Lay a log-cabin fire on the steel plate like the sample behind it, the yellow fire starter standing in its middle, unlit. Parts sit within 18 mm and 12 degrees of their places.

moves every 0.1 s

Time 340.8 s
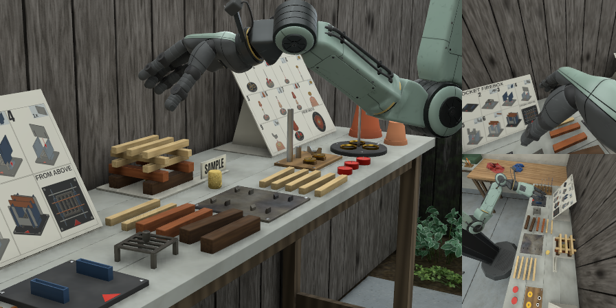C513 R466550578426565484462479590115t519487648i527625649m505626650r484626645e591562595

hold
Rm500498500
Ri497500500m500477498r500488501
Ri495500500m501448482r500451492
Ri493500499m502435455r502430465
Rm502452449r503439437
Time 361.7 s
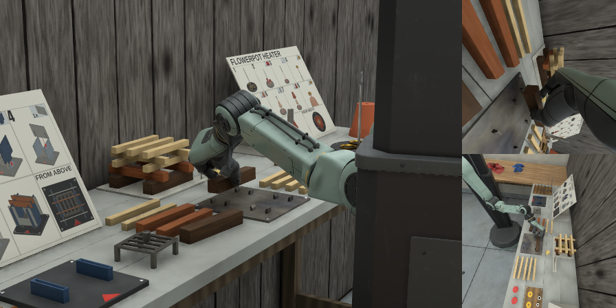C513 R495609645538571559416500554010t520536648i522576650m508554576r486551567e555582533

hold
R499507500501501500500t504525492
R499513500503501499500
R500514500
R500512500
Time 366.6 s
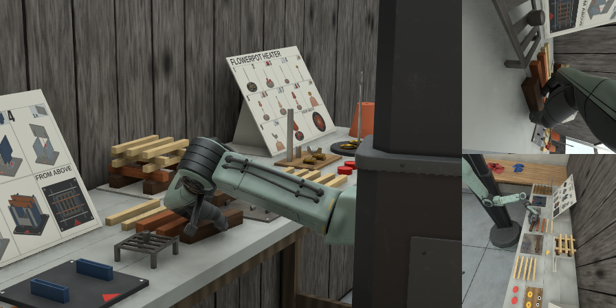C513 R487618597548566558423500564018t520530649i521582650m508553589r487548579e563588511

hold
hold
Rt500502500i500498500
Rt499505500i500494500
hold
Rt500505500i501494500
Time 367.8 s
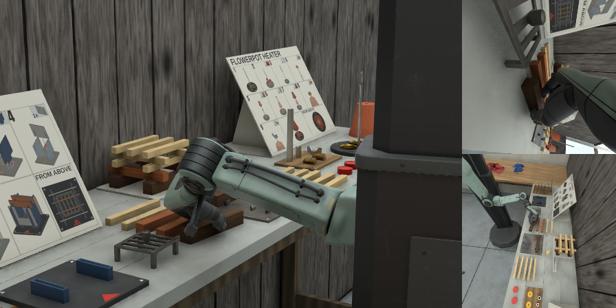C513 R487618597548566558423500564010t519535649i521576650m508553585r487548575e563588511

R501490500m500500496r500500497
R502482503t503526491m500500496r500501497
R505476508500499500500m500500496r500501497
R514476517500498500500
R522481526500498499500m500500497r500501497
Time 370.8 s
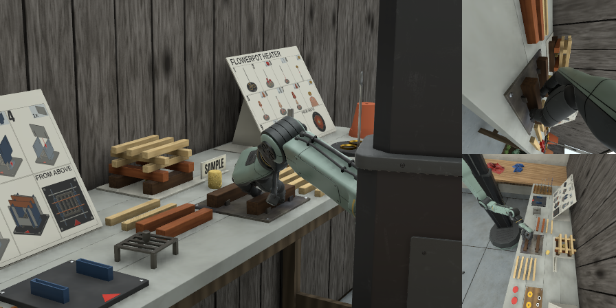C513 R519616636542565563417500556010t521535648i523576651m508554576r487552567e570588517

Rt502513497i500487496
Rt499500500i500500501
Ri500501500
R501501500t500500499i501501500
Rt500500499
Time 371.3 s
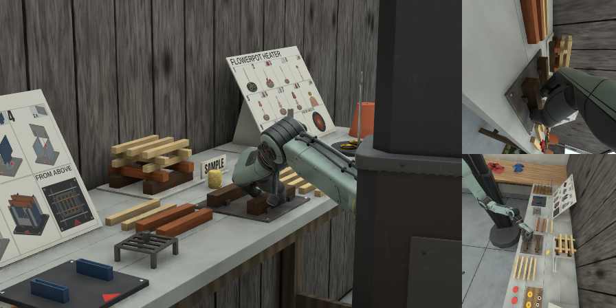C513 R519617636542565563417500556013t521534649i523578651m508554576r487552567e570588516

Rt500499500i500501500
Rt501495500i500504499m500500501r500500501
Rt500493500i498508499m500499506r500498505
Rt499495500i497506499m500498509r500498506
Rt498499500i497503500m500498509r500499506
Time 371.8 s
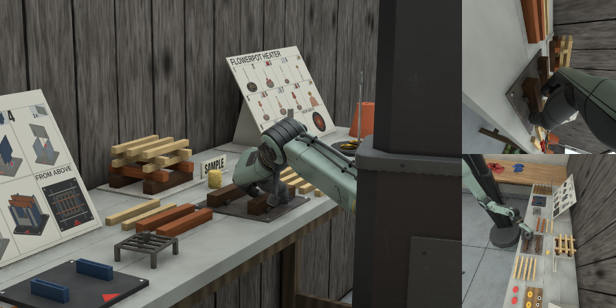C513 R519617636543565563417500556022t520527648i521585650m508552583r487550572e570588516

R500497500i498499500m500500507r500499507
R500492500m500501505r500499506
R498485502500498500500m500500503r500498505
R496477505500496499500m499500502
R493475510501492499500
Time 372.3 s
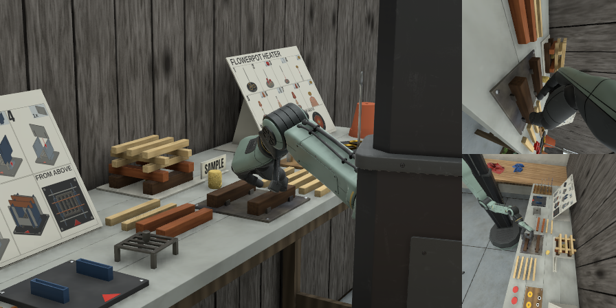C513 R517609638540565565415500552021t519528648i520584650m508552589r487548579e569588518

R487478518501487500500
R484483523500483500500
R483487525500482500500
R483491525500482500500
R483493525500482500500
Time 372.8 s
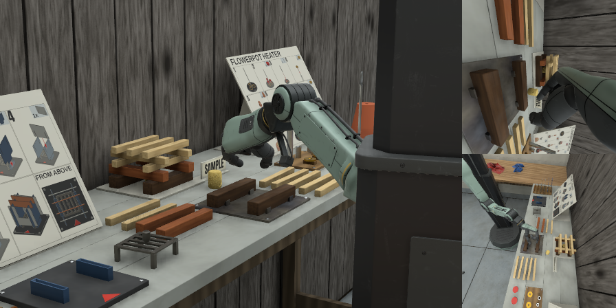C513 R508601651518564575403501523021t519528648i520584650m508552590r487548580e566585530

R483494525500482501500
R483496525500482501500
R483498525500482500500
R484499525500482500500
R484499526500482501500
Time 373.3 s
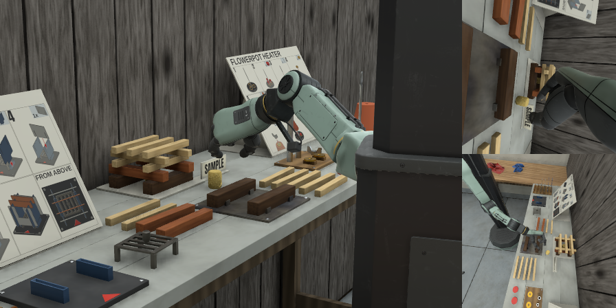C513 R497600665492564577401501489021t519528648i520584650m508552590r487548580e562578548

R483501526500482501500
R485503523500483500500
R487505520501485500500
R491507514500489500500
R495509507500494500500
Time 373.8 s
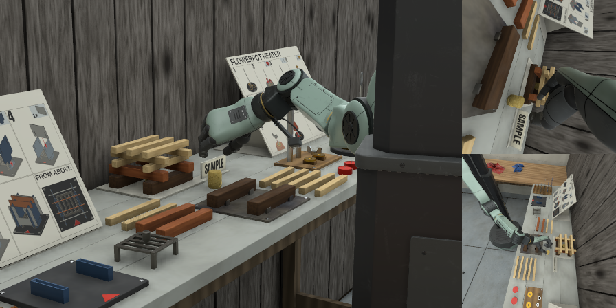C513 R489602676472563572407501463021t519528648i520584650m508552590r487548580e559565566

R498507503
hold
hold
hold
R500509500t500498500i500502500
R500518500499499501500
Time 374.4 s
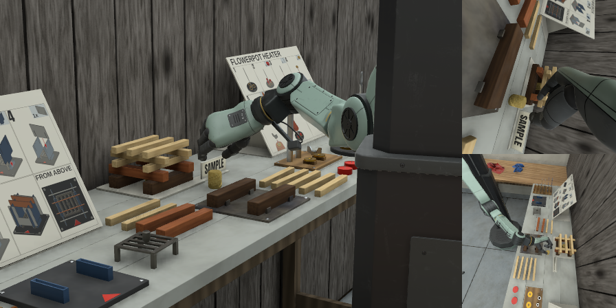C513 R489605676471563572407501463021t519528648i520585650m508552590r487548580e559564568

R500523500
R500522500
R500518500
R500512500
R501506499
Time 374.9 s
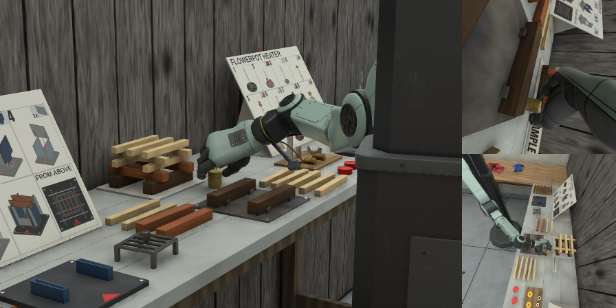C513 R489615676470563571408499462024t519526648i520586650m508552590r487548580e559562570

hold
R500500500
hold
Rt501502500i500498500
Rt500505500i500495500
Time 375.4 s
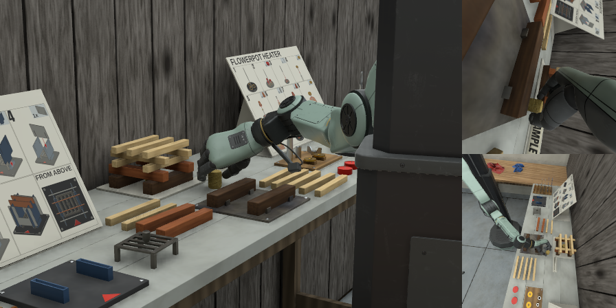C513 R489616676470563571408499462023t519527648i520586650m508552590r487548580e559562570

Ri500495500
Rt500504500i500494500
Rt500503500i500494500
Rt500503500i500494500
Rt500501500i500497499
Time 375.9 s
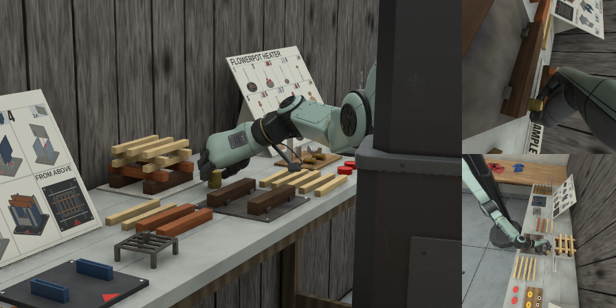C513 R489616676470563571408499462015t519531649i520579651m508552590r487548580e559562570

Rt501505499i501494498m500500498r500501498
Rt501511498i502489497m501500496r500500496
Rt501513497i502488497
Rt501513497i502488497m500500496r500500496
R500496500t501513497m500500496r500500497
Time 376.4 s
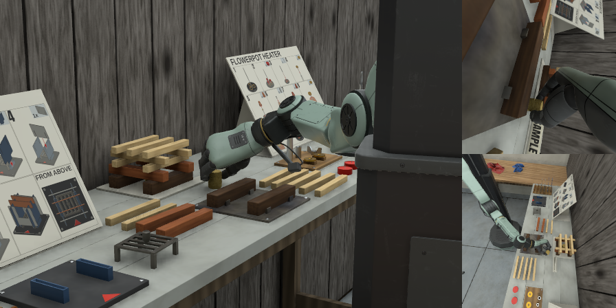C513 R489616676470563571408499462013t519532648i521578650m508552585r487548575e559562570

R501490499m500500496r500500497
R502481498500498500500m500500496r500501497
R505475494500496500500
R511473486500492500500m500500496r500501497
R517477477500488500500
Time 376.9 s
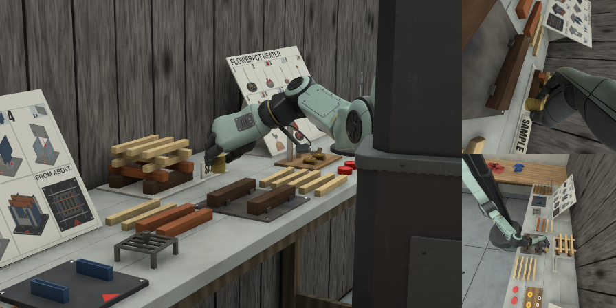C513 R492604671464563568411500453014t519532649i521578650m508553579r487550570e561565567

R521483472500485500500m500500497r500501497
R523488470500483500500t502513497m500501498
R523492469500482500500
R522495470499482500500m500501499r500501499
R522499471499483500500
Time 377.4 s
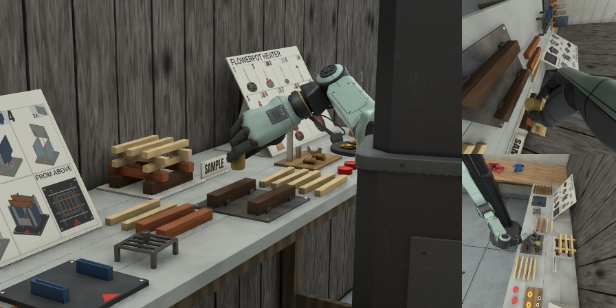C513 R503599654445563554430500429014t520532649i521578650m508554576r487551568e569569564

R521501472500483500500
R517504476500486500500
R513508482499489500500
R508510489499493499500
R503509495
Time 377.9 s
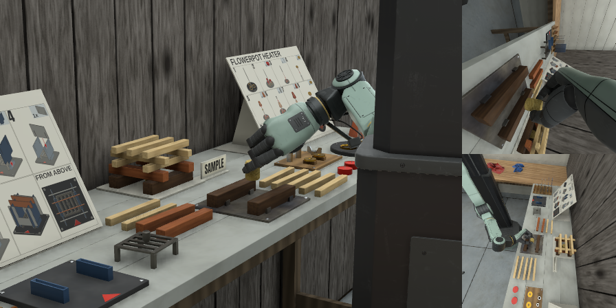C513 R510602644435563543445501416014t520532649i521578650m508554576r487551567e572571562

R501506499499499500500
hold
hold
hold
R499508500500500499500
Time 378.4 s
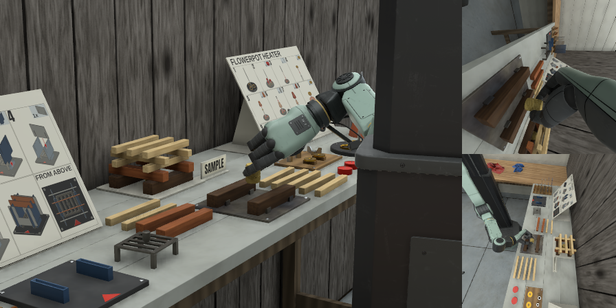C513 R510603643435563542446500416014t520532649i521578650m508554576r487551567e572570563

R499517500500500498500
R500521500
R500519500
R500515499
R500511499
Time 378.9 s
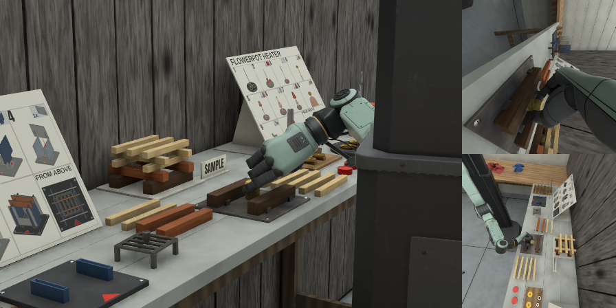C513 R510613644436564542446500416014t520532649i521578650m508554576r487551567e572570562

hold
R500501500
hold
hold
Rt502510498i501491498
Rt500503499i500497499
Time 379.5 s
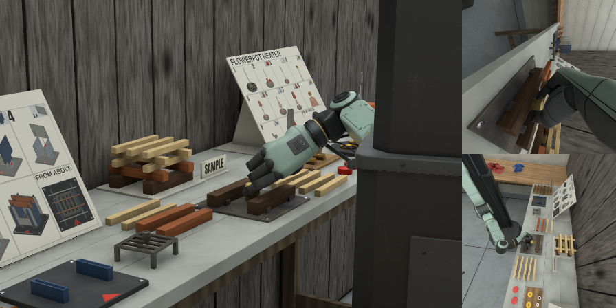C513 R510614643436565542446501416014t520532649i521578650m508554576r487551567e572571562

Rt500499500i500501500
hold
Rt500499500i500501500
Rt500499500
Rt500497500i500503500
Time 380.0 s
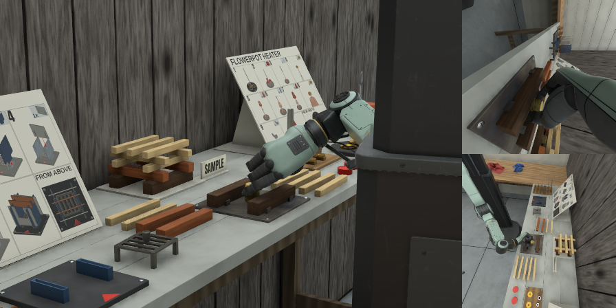C513 R510614643436565542446501416018t520530649i521580650m508554576r487551567e572571562

Rt500496500i499505500m500499504r500499503
Rm500499508r500498507
Rt500499500m500498509r500497508
R500499500m500500507r500498508
R500494500m500500503
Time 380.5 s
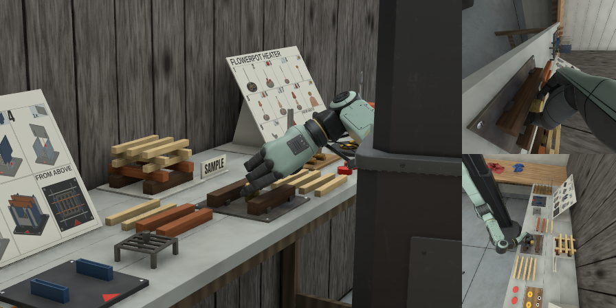C513 R510614643436565542446501416022t520527649i520585650m508552586r487548577e572571562

R499488499499501500500m500500503r500500503
R496481495499506499500m500500503r500500502
R492476490500511499500
R487480484500515500500
R484487481499518500500
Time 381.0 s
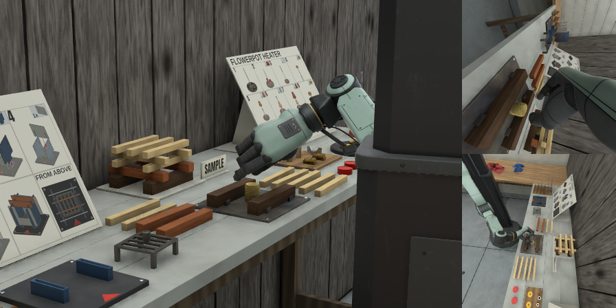C513 R506604639446566552431500427022t520527649i520585650m508552589r487548580e571576553

R483492480499519500500
R483494480500520500500
R483495480500520500500
R483496480500519500500
R483497480499519500500
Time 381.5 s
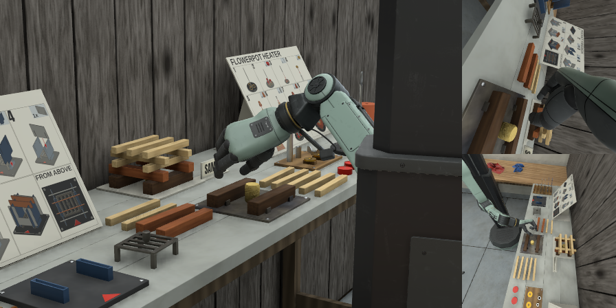C513 R498601629470568567409501458022t520527649i520585650m508552589r487548580e570585532

R483498480499519500500
R483498481500519500500
R483499481500519500500
R483500481499519501500
R483500482499519501500
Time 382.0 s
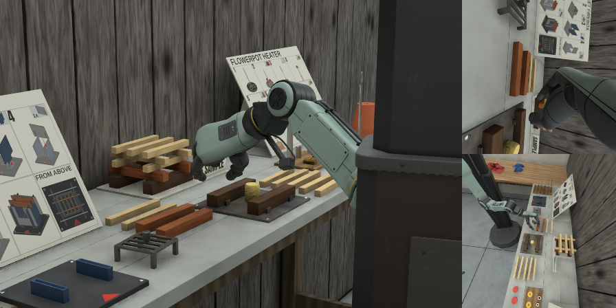C513 R489601619496569572400500494022t520527649i520585650m508552589r487548580e569588519

R483501483499519500500
R483501483499519500500
R483501483499519501500
R483502483499519501500
R484504483499519500500
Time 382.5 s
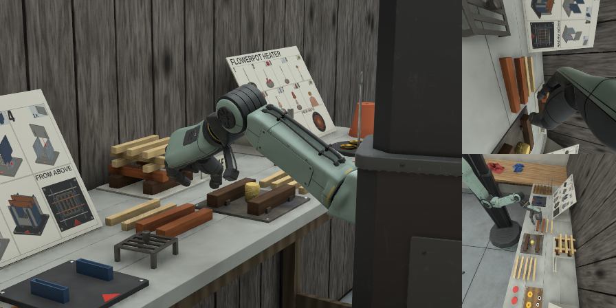C513 R481602609521570568405500530022t520527649i520585650m508552589r487548580e564588516

R484504483500519500500
R485505485500517500500
R487506487499515501500
R492508492499510501500
R496509496500505500500
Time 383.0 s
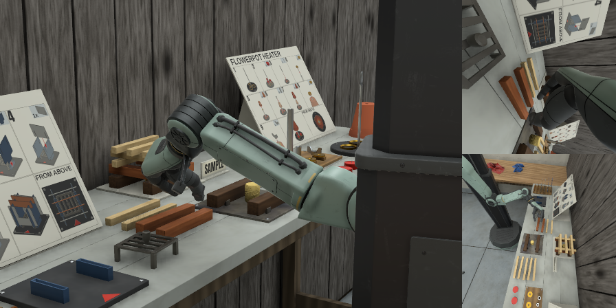C513 R475605602538571559416500554022t520527649i520585650m508552589r487548580e554586517

R499506498500502500500
hold
hold
R500509500500500499500t500502500i500498500
R500518500t500501500
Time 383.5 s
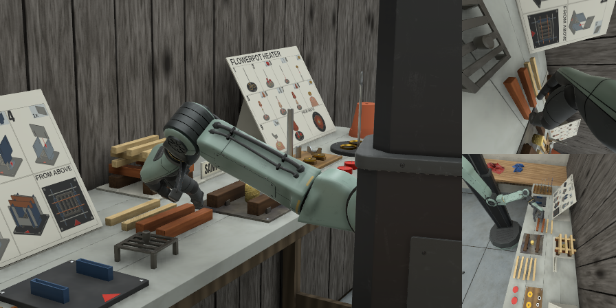C513 R475609602539571559417500555021t520528649i520584650m508552589r487548580e554585516

R500523500t500505499i500494499m500500499r500501499
R500523500t500501500i500498500m499500501r500501500
R501519500t500501500i500498500
R501513500t500504499i501495499m500500499r500500499
R500506500t500501500i500499500m500501500r500499500
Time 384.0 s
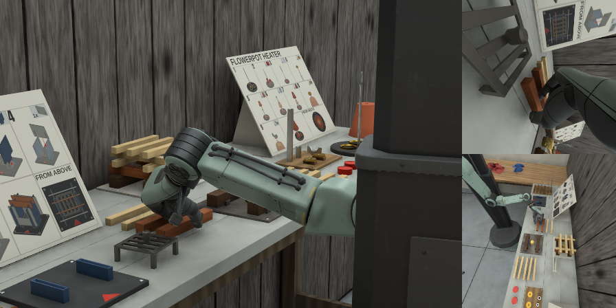C513 R475619602539571559416500555015t520532648i521579650m508552588r487549579e555586516

Rt500503499i500496499
Rt499498501i499502501r500500501
Rt500499501m500500501
Ri500501501
Rt500503500i501495500
Rt500506500i501493500
Ri501493500
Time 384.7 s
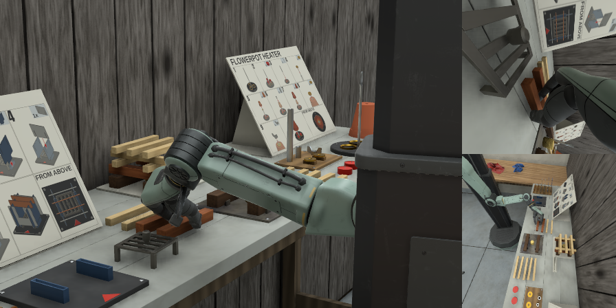C513 R475619602539571559416500555012t520533649i521577651m508552589r487549580e556586515

Rt500505500i501494500
Rt500500499i500498500
Rt501509498i501490497m500500498r500500499
Rt502518494i503481493m500499496r500500496
R500499500t502526492i504475490
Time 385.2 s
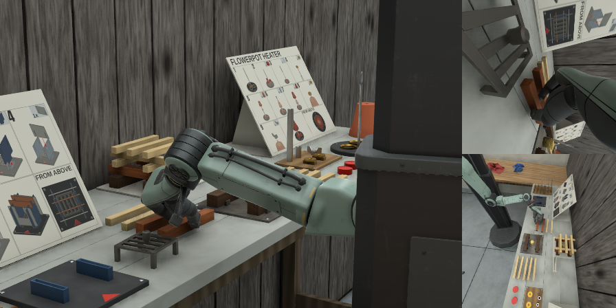C513 R475619602539571559416500555006t520537648i521572650m508552587r487549577e556586515

R500494500m500500496r500500496
R501488500500499500500m500500496r500500497
R504479503500494500500m500500496r500500497
R507473506500488500500t503525491i504476490m500500496r500500497
R511476510500484500500m500500496r500501497
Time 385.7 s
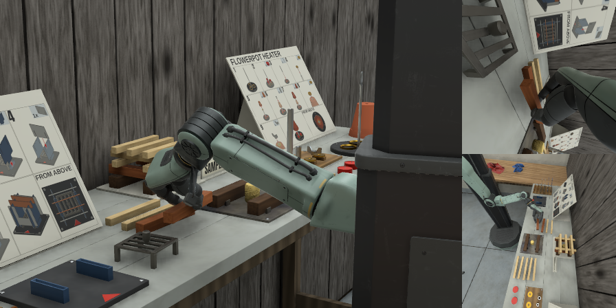C513 R476609604531571563410500544005t519537648i521572650m508552581r487549572e558587515

R515484512500482500500
R515488513500481500500m500500496r500501497
R515490513500481500500
R514492514500481500500
R514493514500481500500m500502499r500501498
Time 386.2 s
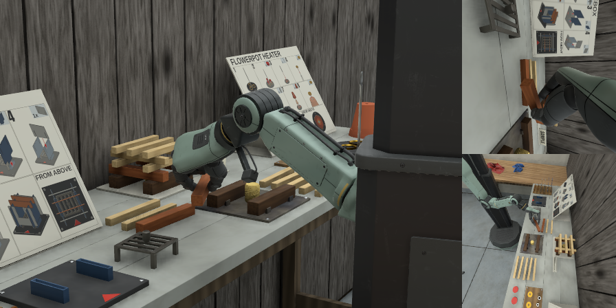C513 R483603611506571570400500509005t519538648i521572650m508552577r487550569e567588515

R515493514500481500500
R515495514500481500500
R514495514500481500500
R513496514500481500500
R513497514500481500500
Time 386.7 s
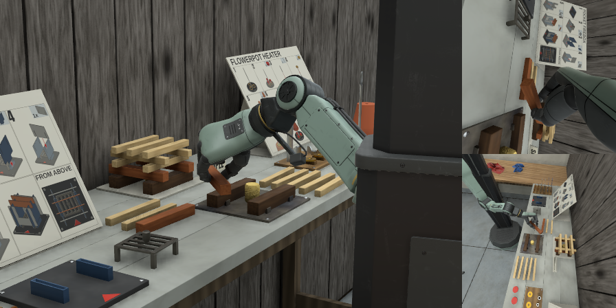C513 R490600618483571569403500476006t519538648i521572650m508554576r487551567e569588521

R514497515500481500500
R514498515499481499500
R514498515499481499500
R513499515500480500500
R513499515500480500500
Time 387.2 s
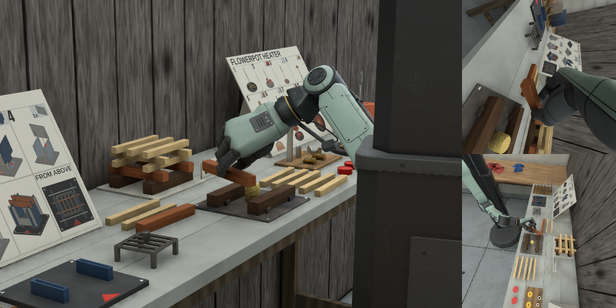C513 R497599626457570556421500439006t519538648i521572650m508554576r487551567e569584536

R513500515499481499500
R513501515499482499500
R512503514500483499500
R510505512500486500500t504524492r500501500
R507507508499491500500
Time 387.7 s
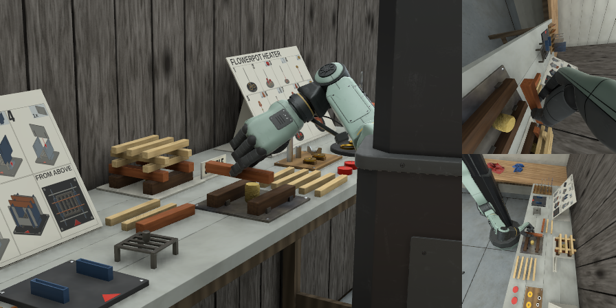C513 R503601633441570540443500418006t519538648i521572650m508554576r487551567e569575554

R504508504500495499500
R501505501
hold
hold
hold
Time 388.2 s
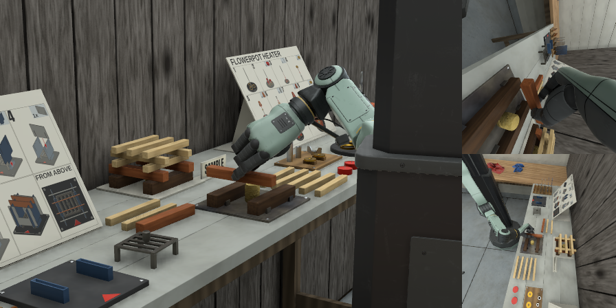C513 R503603633441571538446500416006t519538648i521572650m508554576r487552567e569574557

R500506499499500500500
R500512499
R500513499
R500512499
R500511500
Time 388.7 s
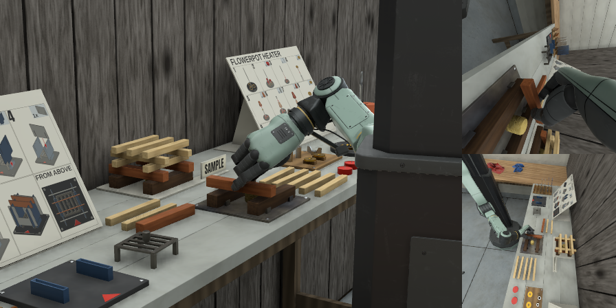C513 R503609633441571538446499416006t519538648i521572650m508554576r487552567e569574556

R500508500
R501504500
hold
hold
hold
Rt502512497i502487496
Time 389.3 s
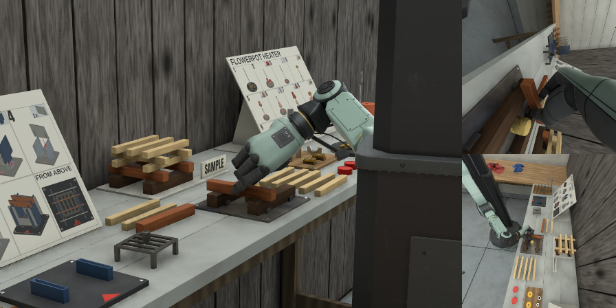C513 R503610633441571538446500416006t519538648i521572650m508554576r487552567e569575556

Rt500499500i500499500
Ri500501500
hold
Rt500500499i500501500
Rt500499500
Rt500497500i499503500
Rt500497500i499503499
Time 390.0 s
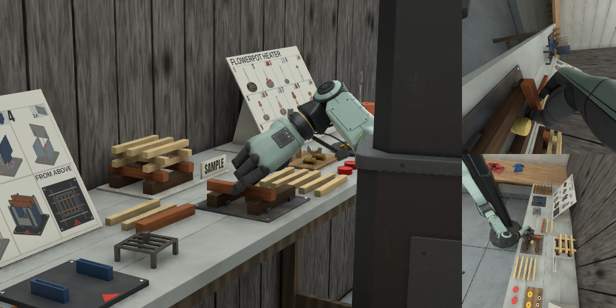C513 R503611633441571538446500416011t519534648i521575650m508554576r487552567e569575556

Rm500500501r500500501
Rt501500500i500502500m500501504r500498505
R499497500m500498508r500497508
R499492500t500501500m500496507r500497508
R498485499500503500500m500499507r500499506
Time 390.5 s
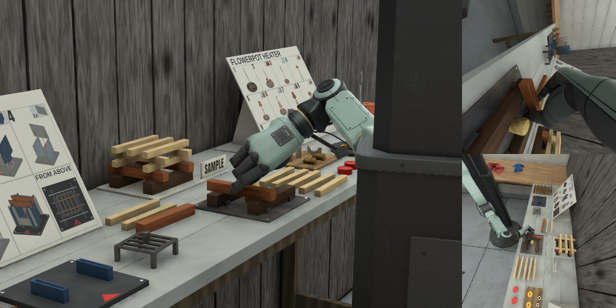C513 R503609633441571538446500416013t520533648i521579650m508552583r487549575e569575556

R495479496500508499500m500500506r500500504
R490479493499513499500m500502504r500500503
R486484490499516500500m499500503
R484490489500517500500
R483495489500518500500
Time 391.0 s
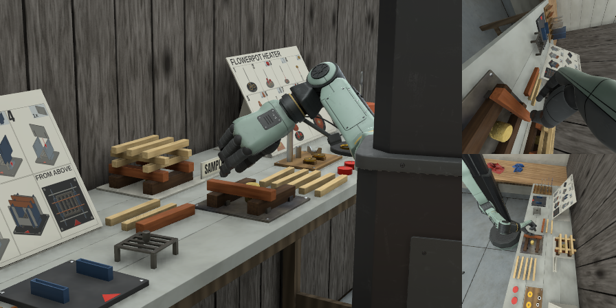C513 R498600630453572550427500432013t519533648i521579650m508552589r487548579e568580546

R483497489500518500500
R483498489499518500500
R483498490499518500500
R483499490500518500500
R483499489500518500500
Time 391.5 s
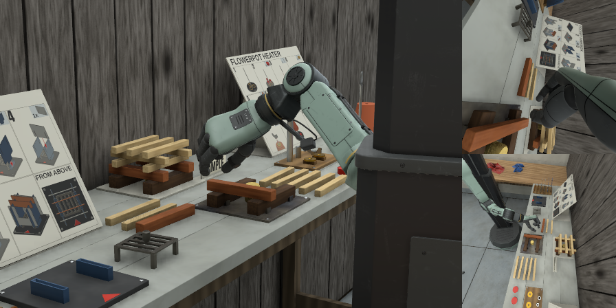C513 R490599625471574561409500458013t519533648i521579650m508552589r487548579e566584532

R483499490500518500500
R483500490499518500500
R483501491499518500500
R483502491500518500500
R483502490500518500500
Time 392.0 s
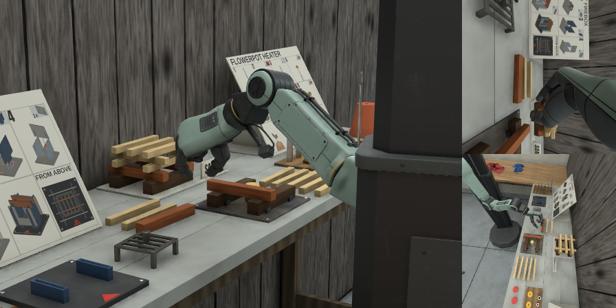C513 R481599620497575566400500495013t519533648i521579650m508552589r487548579e562586525

R483502490499518500500
R483502491499518500500
R483503492499518500500
R483503492499518501500
R483504492500518501500
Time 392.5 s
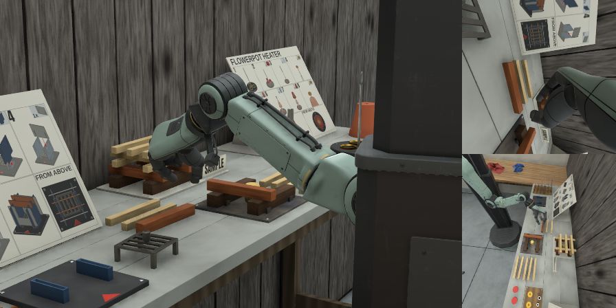C513 R472601615520576562405500530013t519533648i521579650m508552589r487548579e554584524

R484505492500518500500
R485506492499517500500
R486506493499515500500
R490508495500511500500
R494509497500506501500
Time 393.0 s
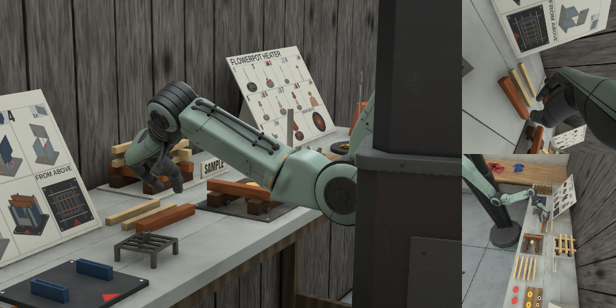C513 R465604611537576553418500557013t519533648i521579650m508552589r487548579e543580525

R498507499500503500500
R500503499500501500500
R500501500
hold
hold
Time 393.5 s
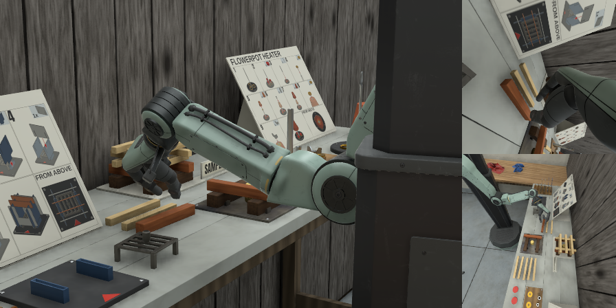C513 R465606611538577552419500559013t519533648i521579650m508552589r487548579e542580525

R501509500t500498501i499502500
R501518500
R501523500t500498500
R500523500
R500518500i500501500
